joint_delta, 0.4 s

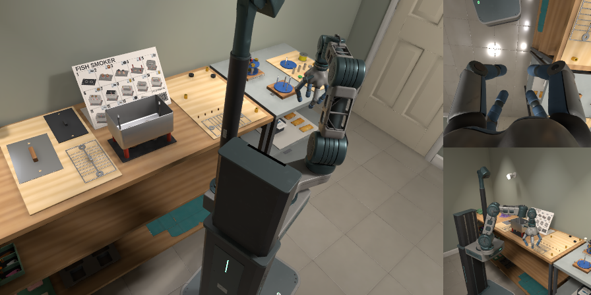R joints 29 -61 12 93 -1 75 -1, 522 122 253, -1 0 -100, 82 57 0, 63, tips 0 -41 158, 41 0 157, 0 41 157, -41 0 158. Torso joints 593. Base. Camera -730 -241 1063, 62 39 -68, 60 -79 9

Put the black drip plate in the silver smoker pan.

R499499499500504500498499t500500500i500500500m500500500r499500500 B404493590
